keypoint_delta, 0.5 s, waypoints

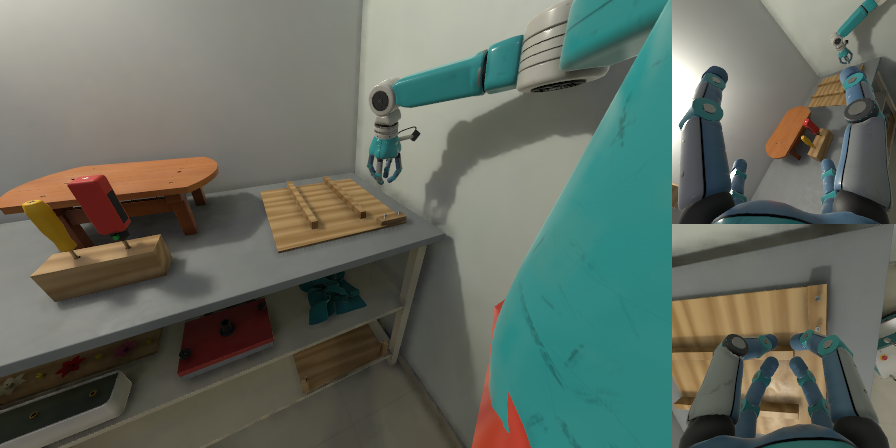R 140 228 634, 10 98 20, -48 22 -85, 22, tips 0 -18 123, 18 0 123, 0 17 123, -17 0 123. L -510 -212 -103, 36 7 93, 93 -5 -36, 126, tips 0 73 123, 73 0 123, 0 -73 123, -73 0 123. Base. Head -49 31. Camera 366, 0 52 85, 100 0 0

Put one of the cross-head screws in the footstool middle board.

R522547485479516455473496445t500500500i500500500m500500500r500500500 L500500500 B500500500
